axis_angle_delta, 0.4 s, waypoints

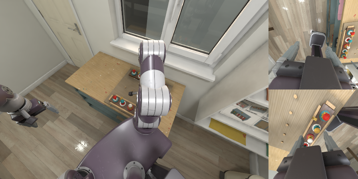R 204 -329 198, 0 0 -100, -85 53 0, 70. L 414 177 413, 0 0 -100, 0 -100 0, 94. Base. Head -43 57. Camera -8 -48 923, 40 -37 -84, -68 -73 0

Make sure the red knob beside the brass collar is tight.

right position: 5.0 -0.5 0.4; rotation: 0.01 -0.01 1.00 24.4
left position: 0.0 0.0 0.0
